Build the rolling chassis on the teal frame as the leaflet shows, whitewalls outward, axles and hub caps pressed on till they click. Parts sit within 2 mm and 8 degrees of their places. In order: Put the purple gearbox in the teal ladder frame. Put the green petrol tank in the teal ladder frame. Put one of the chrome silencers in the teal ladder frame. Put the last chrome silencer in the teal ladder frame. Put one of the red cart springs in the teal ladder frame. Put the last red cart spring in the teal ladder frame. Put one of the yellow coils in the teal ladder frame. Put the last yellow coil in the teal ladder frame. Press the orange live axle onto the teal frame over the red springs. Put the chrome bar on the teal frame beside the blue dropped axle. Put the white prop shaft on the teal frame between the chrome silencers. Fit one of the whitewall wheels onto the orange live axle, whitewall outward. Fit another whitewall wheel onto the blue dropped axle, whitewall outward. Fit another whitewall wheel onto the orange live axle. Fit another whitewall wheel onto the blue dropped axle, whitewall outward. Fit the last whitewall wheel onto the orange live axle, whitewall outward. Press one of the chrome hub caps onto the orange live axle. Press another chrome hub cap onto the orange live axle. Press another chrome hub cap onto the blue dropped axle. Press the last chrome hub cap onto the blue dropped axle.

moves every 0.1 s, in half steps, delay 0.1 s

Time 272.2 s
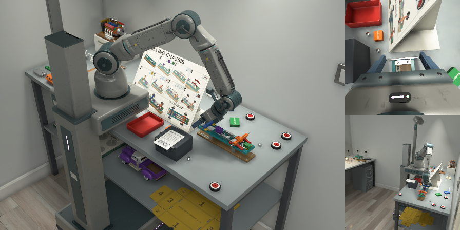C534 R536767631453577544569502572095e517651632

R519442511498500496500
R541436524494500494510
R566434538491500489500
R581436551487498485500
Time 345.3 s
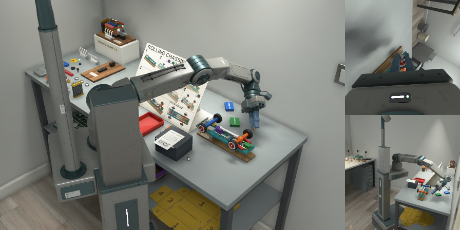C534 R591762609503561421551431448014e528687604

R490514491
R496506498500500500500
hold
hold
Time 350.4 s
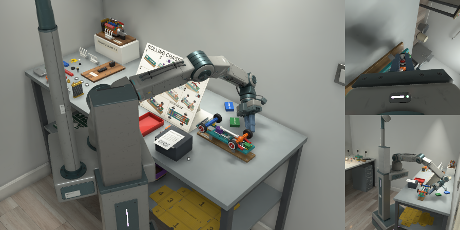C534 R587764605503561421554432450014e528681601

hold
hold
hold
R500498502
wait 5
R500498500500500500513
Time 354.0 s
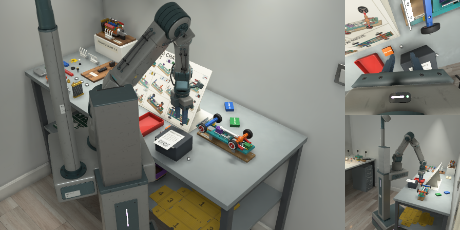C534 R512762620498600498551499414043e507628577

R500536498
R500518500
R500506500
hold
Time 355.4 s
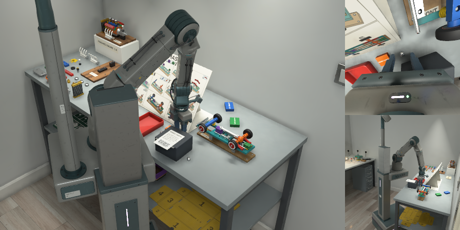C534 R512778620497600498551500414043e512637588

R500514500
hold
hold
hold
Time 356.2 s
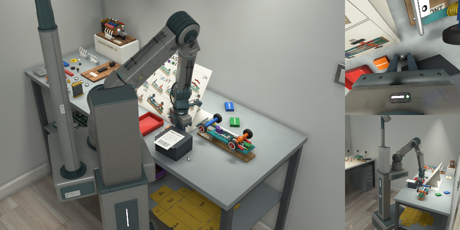C534 R512781620498600498551500414014e512638590

hold
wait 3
R500478500
R500458504504502500500
R501450514518504501500
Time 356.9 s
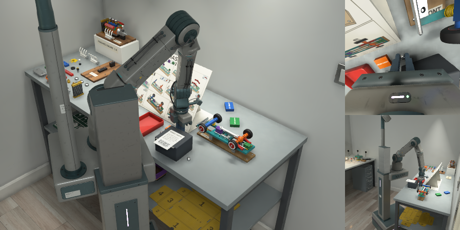C534 R512777621498600500551501414013e511635586

R505452524532506502500
R512454531544508501500
R522456531552510499500
R532456528554512495500
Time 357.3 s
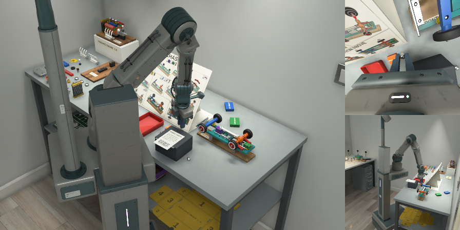C534 R514767627498596528545526415013e508629574

R543454522553512489500
R551450515551512483500
R560448505551512479500
R569444490548514473500
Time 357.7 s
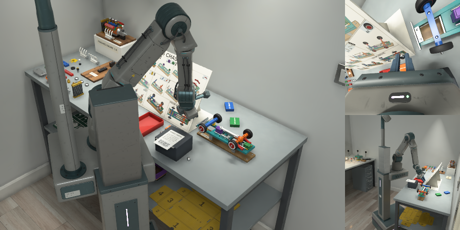C534 R525757630511578561543552426013e504625573

R571444478544514468500
R574444466540514462500
R577446452538514460500
R578452434533516456500e536534438
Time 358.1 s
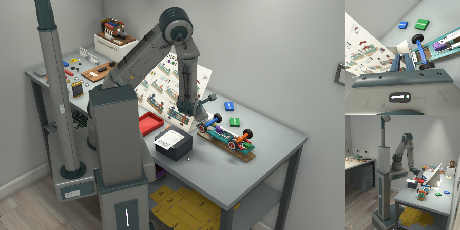C534 R540745623535551578550560438013e508628564

R573462418529516452500
R566480400521516447500
R556502389515514449500
R543528386507514452500e557592417
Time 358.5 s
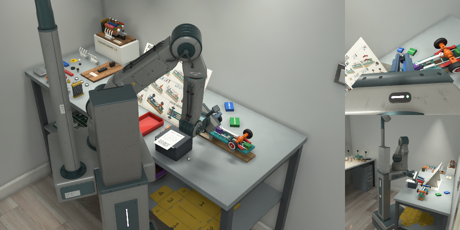C534 R554741603557522579564549441013e518639550

R528548389502514458500
R516564401498512466500
R509572420497510474500
R507568444497508482500
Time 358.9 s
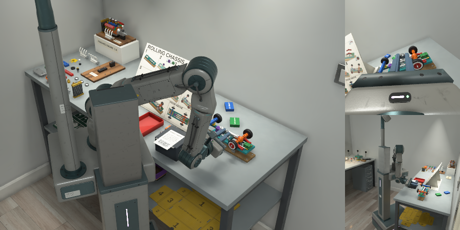C534 R559753583567506574569532435013e527661535

R508560466497506488500
R511544491
R512532505
R508516508500500500500
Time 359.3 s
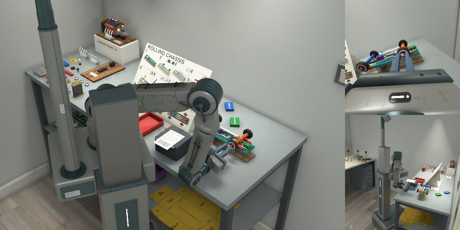C534 R561763579569503573569527433013e531673532

hold
hold
hold
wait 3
R504500502
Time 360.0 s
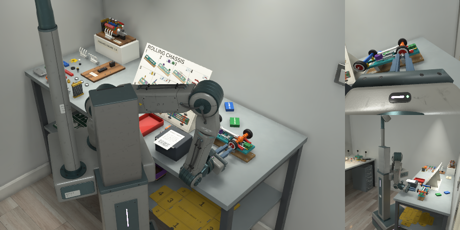C534 R561764579569503573569527433013e531674532

R506500504
R506500506
R506500508
R506500508
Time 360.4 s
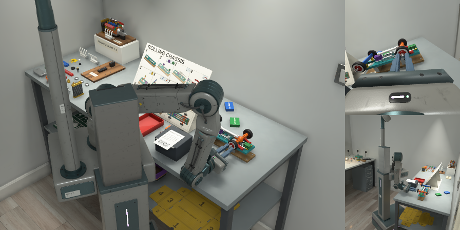C534 R562764581569503572569527433013e531674533

R508500506
R508502508
R506502506
R504502504
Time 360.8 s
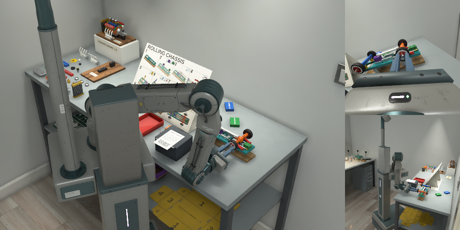C534 R563764582569502572569527433013e531674534

R504502504
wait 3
R508502508
R511502511
R515500515
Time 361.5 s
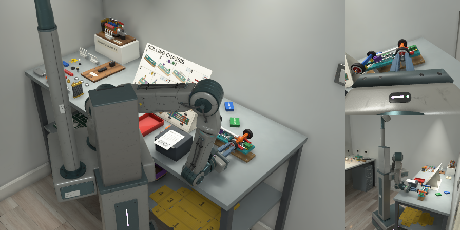C534 R563764582569502572569527433013e531674534

R519500517
R523500521
R525500523
R527500524
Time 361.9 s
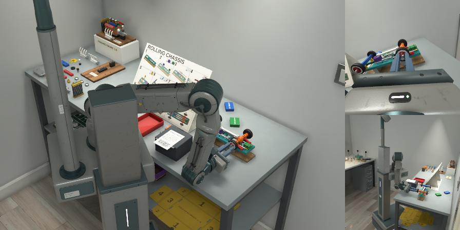C534 R563764582569503573569528433014e532673534

R523500523
hold
R521500519500500498500
hold
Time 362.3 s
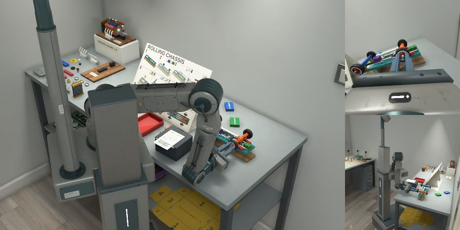C534 R564764582569503572569528433013e532673535

hold
R515500513
R510500509
R504500502
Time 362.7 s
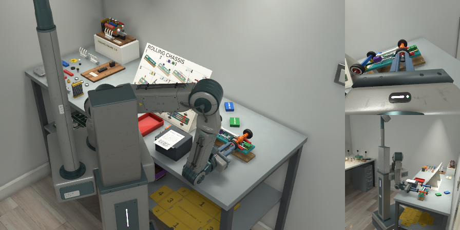C534 R564764582569502573569528433013e532674534

R498500498
hold
R498500498
hold
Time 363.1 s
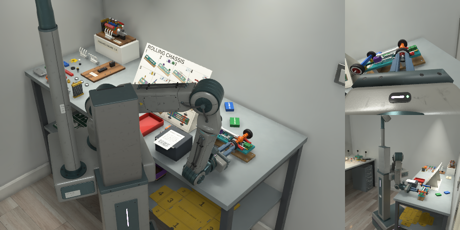C534 R564764582569502573569527433013e531674534

R498500496
hold
hold
R498500498500502500514
R500500498
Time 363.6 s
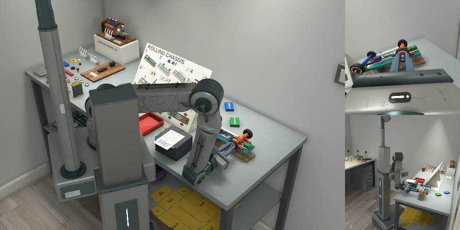C534 R564764582569502573569527433025e531674534

hold
hold
R500500502
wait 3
R485498485
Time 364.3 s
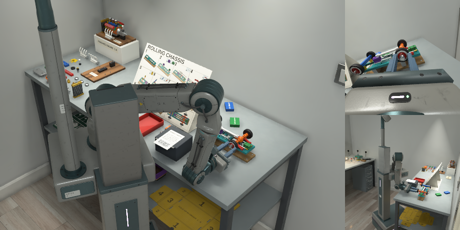C534 R564764582569502572569527433027e532674534

R469498474498496500500
R453502473488486499500
R447506485476472499516
R446508501468460498500
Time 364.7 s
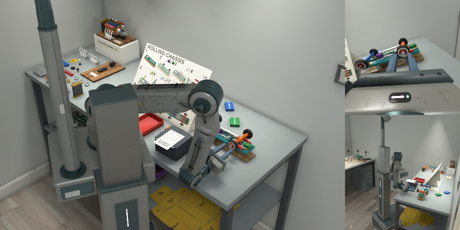C534 R557764578564506576573523436028e530671533

R445506511464452498500
R445508515464448498500
R445508513466446496500
R445508511468444494500
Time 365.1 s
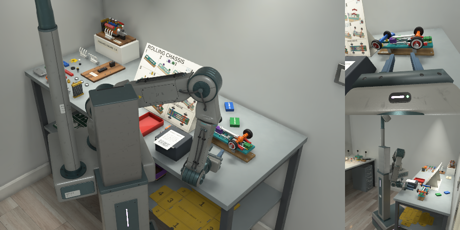C534 R545765579535526590592509461043e530661543

R445508509472444494500
R443506509474442495500
R443506509476440495500
R446506507480440497500
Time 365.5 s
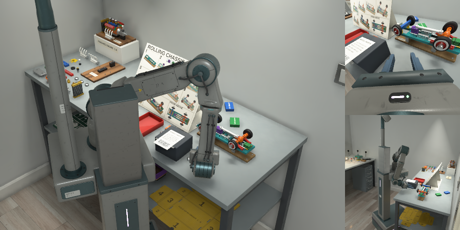C534 R533767581499544590600500501043e529655555

R448506505484442497500
R454502503488450497500
R462502502490458499500
R472502500494468500500
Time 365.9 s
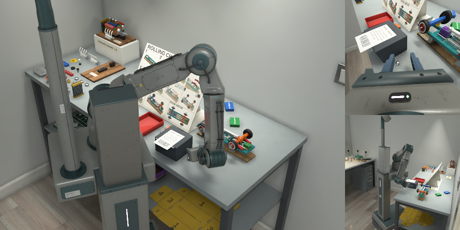C534 R523767581467553578592500539043e528653565

R482500501496478500500
hold
R498500500
hold
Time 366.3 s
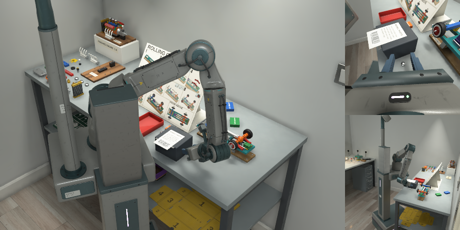C534 R520767581457555571586501551043e527653568

hold
hold
hold
hold
R498516502
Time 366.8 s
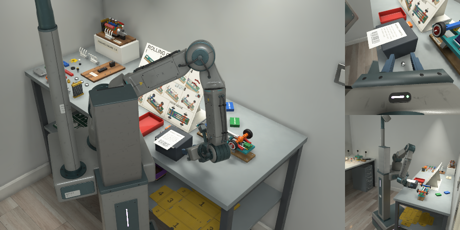C534 R520767581457555571586501551043e528653568

R498532502
R498542502
R498542500
R498536500500498500500
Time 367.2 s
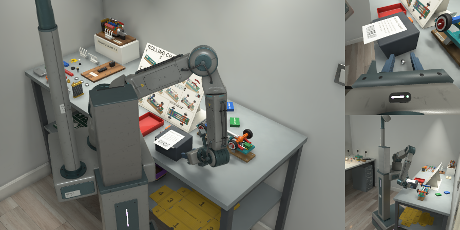C534 R519775581457555571586501551043e531660568

R500526500
R500514500
hold
hold
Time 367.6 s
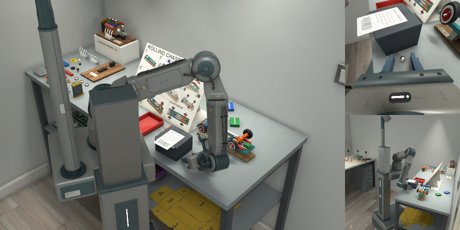C534 R519779581456555571585501552043e532663567

R500500500500500500460
R500500500500500500460
R500500500500500500460
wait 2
R500500500500500500474
hold
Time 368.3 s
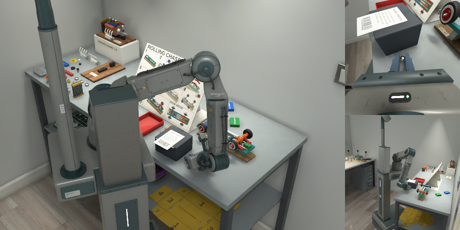C534 R519779581456555571585501552013e532663567

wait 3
R500480500
R504460500498502502500
R524444503490502507500
R546436507479504513500
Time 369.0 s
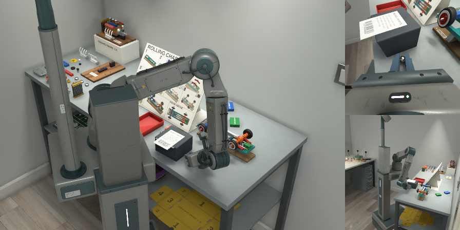C534 R520774581456555571586503551013e529657569

R573434512469506518500
R589434515461510524500
R597440526452514525500
R594450537446518525500
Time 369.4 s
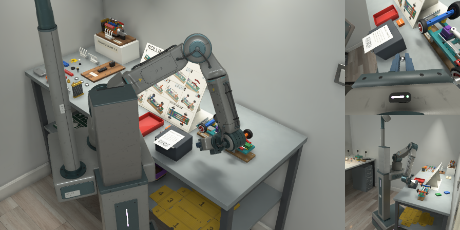C534 R537760584451565558586527542013e523649582

R585464553440520525500
R575478562436522524500
R566492570435524522500
R558500575435526516500
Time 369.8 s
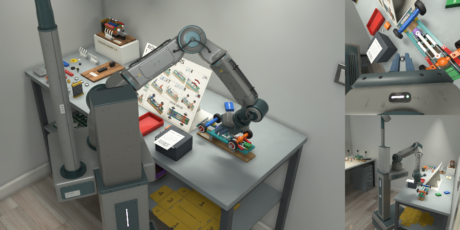C534 R554753596446577534583554512013e520654599

R550506579435526510500
R543510585434528506500
R531516592434528502500
R516520599436528500500
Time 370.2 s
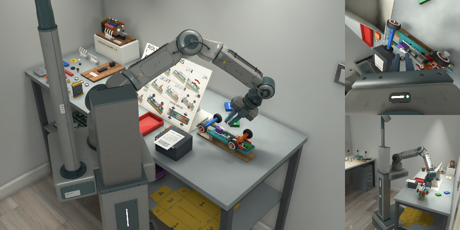C534 R564754613444583505578554469013e517668615

R498524602442526497500
R487526595450522495500
R480528575460516494500
R481530551470512494500
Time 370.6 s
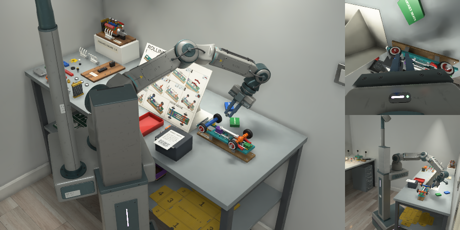C534 R563759634446582481572533439013e514683625

R483528521484508497500
R484524499
R490512491
R496504498
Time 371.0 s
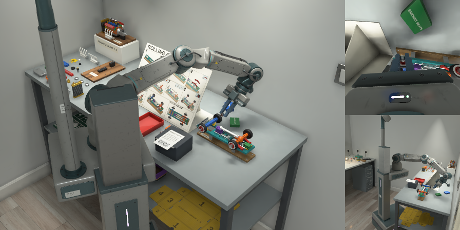C534 R559765637447581475570525433013e512687627

hold
R500500500
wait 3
R498500498
R494498494
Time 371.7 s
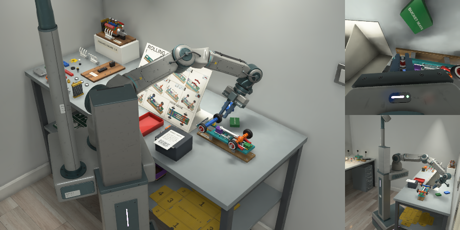C534 R559765637447581475570525433013e512686627

R492498494
R492498494
R492500494
R492500494
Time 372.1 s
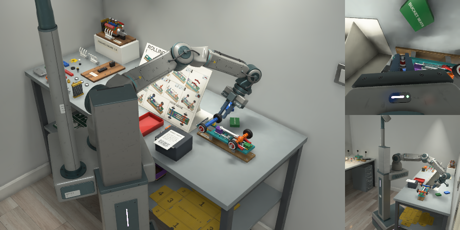C534 R558765636447581475570525433013e510684629

R492500494
R494500494
R496500496
hold
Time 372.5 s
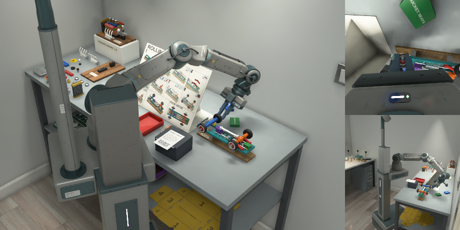C534 R557765635447581475570525433013e509683629

hold
hold
hold
R494502496
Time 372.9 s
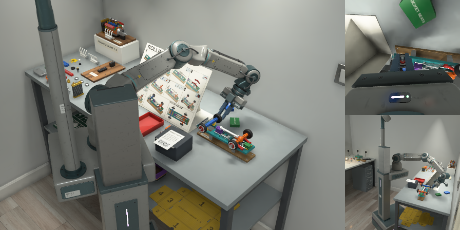C534 R557765634447581475570525433013e509683629

R490504491
R487506489
R483506485
R481508485
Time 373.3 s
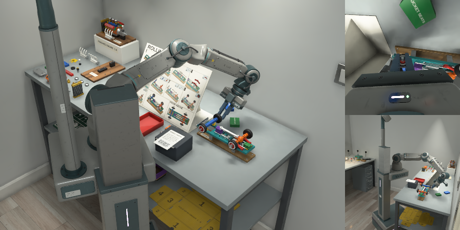C534 R557765634448582476570525433013e508681630

hold
hold
hold
hold
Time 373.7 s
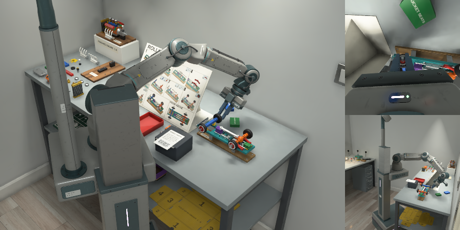C534 R557765634448582476570525433013e508681630

R487504489
R492502494
R496500498
R500498500
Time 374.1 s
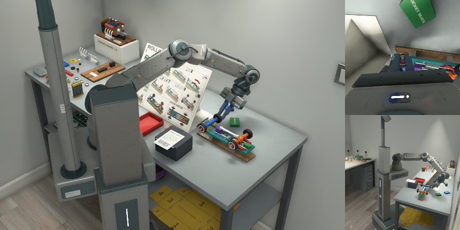C534 R557765634447581475570525433013e509682630

R502498502
hold
hold
hold
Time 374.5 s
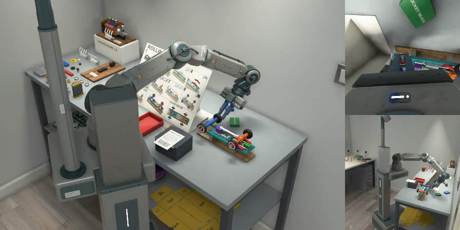C534 R556765634447581475570525433013e509683629

hold
R500498500500500500513
hold
R500500500
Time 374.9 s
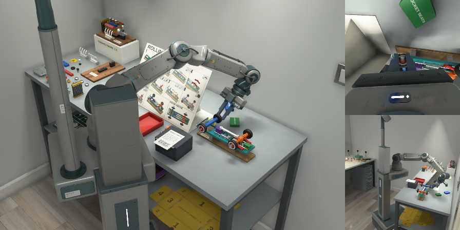C534 R556764634447581475570525433026e509683629

hold
hold
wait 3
R510482505
R520462505500498500500
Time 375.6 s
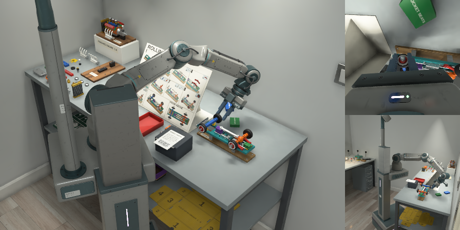C534 R557764635447581475570525433026e510683629

R517440487500490502500e504482492
R504426462502478508500e492464498
R486412437501468514500e478444505
R473406418501460518500
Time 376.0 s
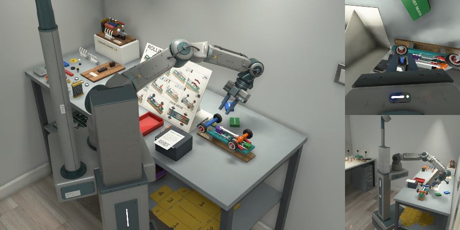C534 R559751630447579469575528441026e508676628

R461406412501452524500
R453406411502446530500
R449408413504444534500
R447412415506442538500
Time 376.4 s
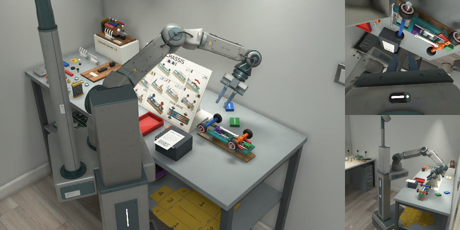C534 R551731612447570452585544469026e499659629

R446424425506440542500
R450436435505438544500
R455450447507438545500
R458460458507438545500
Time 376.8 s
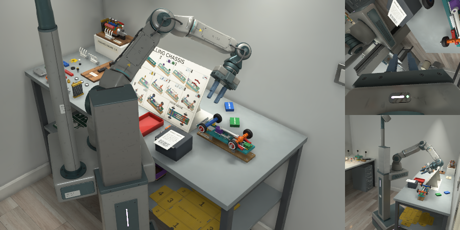C534 R541716597452557433573568506026e488644627

R462472468507438545500
R465482476505440546500
R469494484505442546500
R472504492505442546500
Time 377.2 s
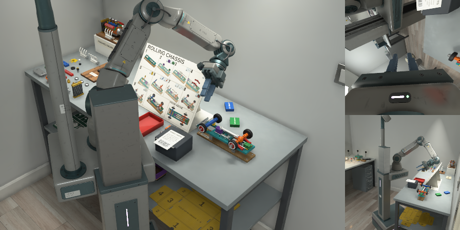C534 R533710590468547418537586535026e478634624

R476512503507442546500
R477520509507442545500
R479528515505442544500
R479534521503440544500
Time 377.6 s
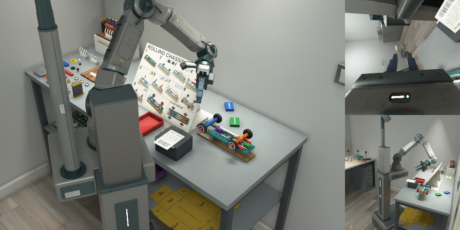C534 R528714591490543411489589544026e471629622

R478540527501440544500
R476546531499442544500
R472552534499442546500
R470556538501442546500
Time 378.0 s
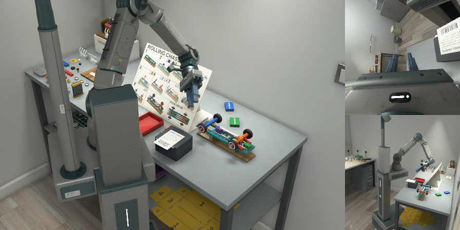C534 R523724597517544412439575526026e465628623

R467562544501442544500
R465566548499442544500e487504509
R461570550495440544500e489510515
R459572550494438542500
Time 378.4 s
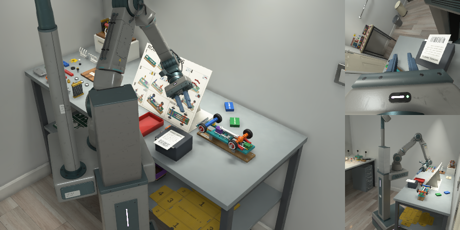C534 R516736606534551421416554498026e462629625

R453574547494438540500
R447576547494440542500
R443576547494442542500
R439574545492444540500
